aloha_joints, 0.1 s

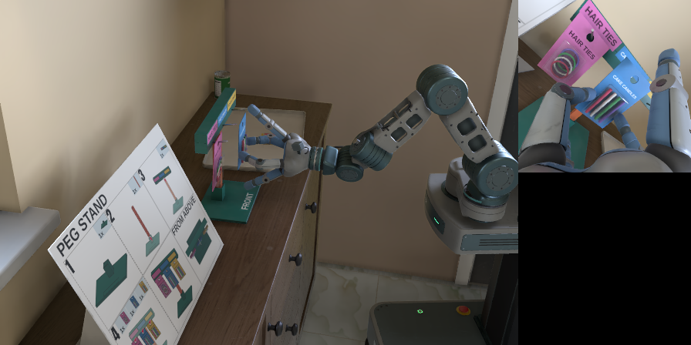R joints -80 77 29 116 31 -54 112, 689 77 165, 97 -25 4, -26 -97 5, 52, tips 0 -33 158, 114 0 146, 0 38 158, -111 0 149. Torso joints 493. Base. Camera 753 1567 931, -5 -87 -49, -100 5 2
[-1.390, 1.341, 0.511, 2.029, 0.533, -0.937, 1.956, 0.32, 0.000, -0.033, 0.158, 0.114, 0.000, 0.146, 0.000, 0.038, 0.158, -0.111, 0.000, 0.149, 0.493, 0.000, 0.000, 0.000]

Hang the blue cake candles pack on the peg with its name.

[-1.405, 1.346, 0.547, 1.996, 0.564, -0.955, 2.016, 0.23, 0.000, -0.028, 0.156, 0.114, 0.000, 0.146, 0.000, 0.029, 0.156, -0.111, 0.000, 0.149, 0.493, 0.000, 0.000, 0.000]
